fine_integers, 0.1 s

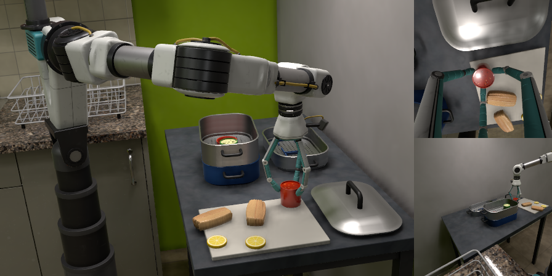R 469 -423 901, 0 0 -100, -87 -50 0, 49, tips 0 -29 199, 27 16 199, -27 16 199. Base. Camera -255 -1407 1527, 41 83 -37, 88 -47 -7
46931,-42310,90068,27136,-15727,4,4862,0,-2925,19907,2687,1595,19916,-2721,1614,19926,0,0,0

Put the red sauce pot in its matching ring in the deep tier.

46986,-41677,91324,27142,-15730,15,3367,0,-1725,19640,1204,728,19528,-1195,705,19548,-1,-1,0
